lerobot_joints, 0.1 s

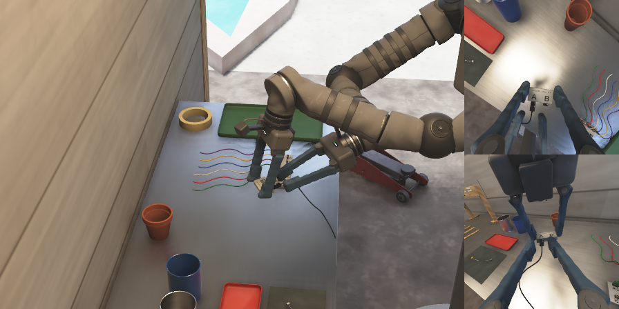R joints 56 15 -74 104 21 -103 108, 662 7 147, 95 -1 -31, -1 -100 0, 28. L joints 79 -4 -55 45 85 -116 78, 722 -7 142, 24 0 -97, -1 -100 0, 53. Camera 1290 1321 1229, -29 -77 -57, -93 36 -2
{"right_j1.pos": 55.8, "right_j2.pos": 15.5, "right_j3.pos": -73.9, "right_j4.pos": 103.8, "right_j5.pos": 20.7, "right_j6.pos": -102.9, "right_j7.pos": 107.7, "right_grip.pos": 23, "left_j1.pos": 78.6, "left_j2.pos": -4.5, "left_j3.pos": -55.2, "left_j4.pos": 45.1, "left_j5.pos": 85.3, "left_j6.pos": -116.3, "left_j7.pos": 77.6, "left_grip.pos": 43}

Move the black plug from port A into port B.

{"right_j1.pos": 56.4, "right_j2.pos": 15.3, "right_j3.pos": -74.7, "right_j4.pos": 101.0, "right_j5.pos": 19.5, "right_j6.pos": -99.6, "right_j7.pos": 107.3, "right_grip.pos": 16, "left_j1.pos": 78.7, "left_j2.pos": -4.5, "left_j3.pos": -55.2, "left_j4.pos": 45.1, "left_j5.pos": 85.3, "left_j6.pos": -116.3, "left_j7.pos": 77.6, "left_grip.pos": 32}
